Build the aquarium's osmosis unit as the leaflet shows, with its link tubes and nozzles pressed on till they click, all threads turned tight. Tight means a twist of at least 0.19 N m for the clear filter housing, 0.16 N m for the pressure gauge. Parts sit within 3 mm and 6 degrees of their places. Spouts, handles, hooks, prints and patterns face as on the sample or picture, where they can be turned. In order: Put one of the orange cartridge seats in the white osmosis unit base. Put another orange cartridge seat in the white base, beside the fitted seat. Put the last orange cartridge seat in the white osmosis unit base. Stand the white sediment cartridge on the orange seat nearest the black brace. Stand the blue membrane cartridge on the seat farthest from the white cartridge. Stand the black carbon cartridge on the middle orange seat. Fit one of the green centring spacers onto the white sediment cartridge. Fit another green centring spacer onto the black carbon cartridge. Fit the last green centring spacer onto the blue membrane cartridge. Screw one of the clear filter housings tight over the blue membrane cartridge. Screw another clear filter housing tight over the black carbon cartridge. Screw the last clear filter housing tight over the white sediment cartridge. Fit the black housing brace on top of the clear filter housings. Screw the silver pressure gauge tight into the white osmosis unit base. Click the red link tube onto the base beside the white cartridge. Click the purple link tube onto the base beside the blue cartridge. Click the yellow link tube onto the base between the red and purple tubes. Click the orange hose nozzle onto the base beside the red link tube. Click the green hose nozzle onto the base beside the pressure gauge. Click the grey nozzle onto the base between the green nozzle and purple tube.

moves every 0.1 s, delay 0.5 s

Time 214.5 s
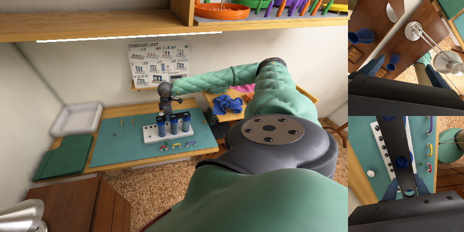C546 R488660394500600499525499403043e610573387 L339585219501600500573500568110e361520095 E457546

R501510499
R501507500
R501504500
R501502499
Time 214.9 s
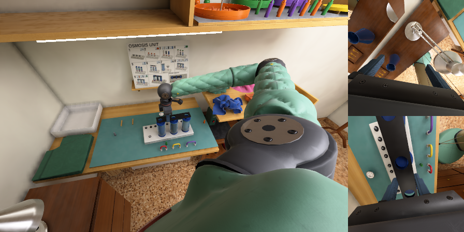C546 R488663394501600499524499403043e609574387 L339585219501600500573500568110e361520095 E457546

hold
hold
hold
hold
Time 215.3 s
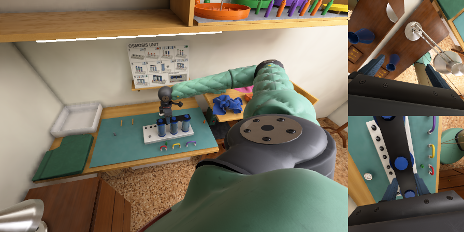C546 R488667394501600499524499403043e609576387 L339585219501600500573500568110e361520095 E457546

hold
R502500500
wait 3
R501500499500500499510
hold
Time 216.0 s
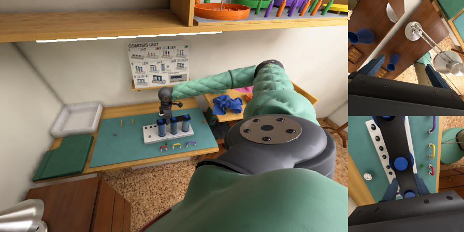C546 R488667394501600499524499403043e609576387 L339585219501600500573500568110e361520095 E457546

hold
R501499500
hold
hold
hold
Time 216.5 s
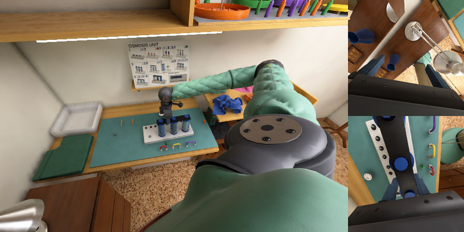C546 R488667394501600499524499403052e609576387 L339585220501600500573500568110e361520095 E457546

R501489501
R500480503500499500511
R498478509500493500500
R496484514500483500500
R495492518500468501500e489498506
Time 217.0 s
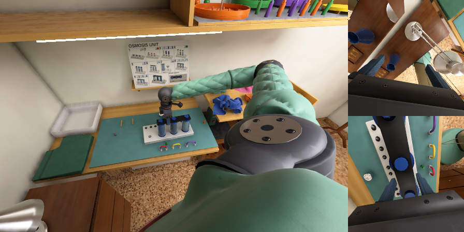C546 R488668394501600499524499403053e609576387 L339585219501600500573500568110e361520095 E457546

R494498520500456501500e487499507
R494501520500450500500
R495503518500449500500
R496504516499447501500
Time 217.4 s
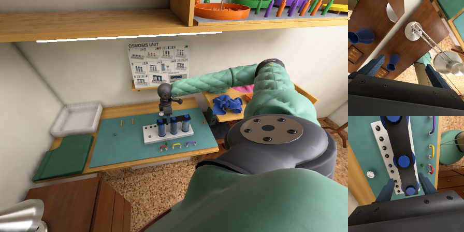C546 R487661397501600499532499405064e609574388 L339585219501600500573500568110e361520095 E457546

R496504515499446501500
R497503514500448500500e488501506
R496503514500447500500e486500507
R496503514500448501500e487501506
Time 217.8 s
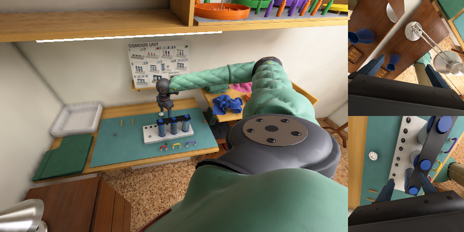C546 R485660406501600500582499443064e605574390 L339585219501600500573500568110e361520095 E457546

R496504513500447501500
R497503513500447501500
R496502513500447501500
R496502514500447501500
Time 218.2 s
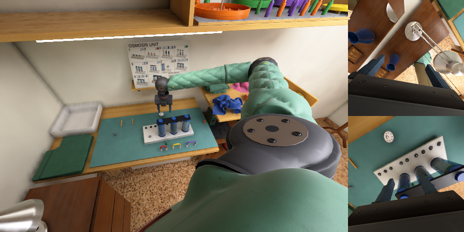C546 R482663413501600499596499528064e602574391 L339585219501600500573500568110e361520095 E457546

R496503513500447500500e487500506
R497503513500448500500e487500506
R496503514500447500500e486501506
R496504514500447501500e488502505
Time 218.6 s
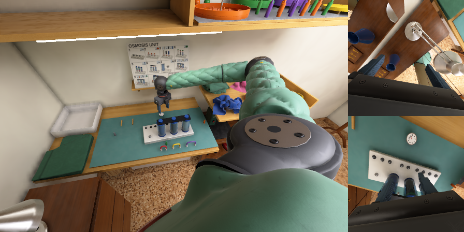C546 R480665419501600499547500588064e599575393 L339585219501600500573500568110e362520095 E457546

R496504514500446501500e487503505
R497506514500448500500e486505505
R496507516500446500500e483504506
R495510516500448500500e482505506
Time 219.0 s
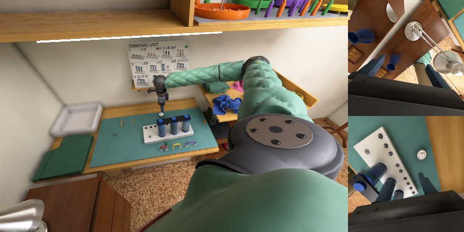C546 R478667425501600500472501596064e595574394 L339585219501600500573500568110e361520095 E457546

R495513517500450501500e481506506
R494521517500461501500
R495528518501475500500
R496534514501487500500
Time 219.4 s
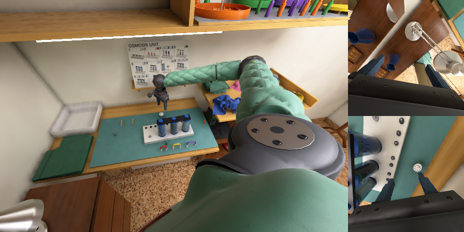C546 R476670432501600500411501546064e591575396 L339585219501600500573500568110e362520095 E457546

R498533509
R500524504
R501514501
R501507499
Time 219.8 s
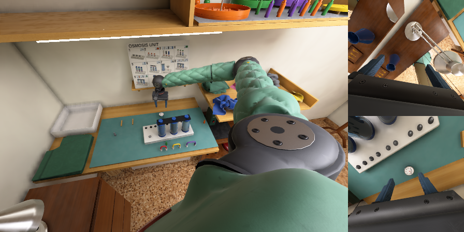C546 R474677439500600499400500494064e584579398 L339586219501600500573500568110e362520095 E457546

R501503499500500500500
hold
hold
hold
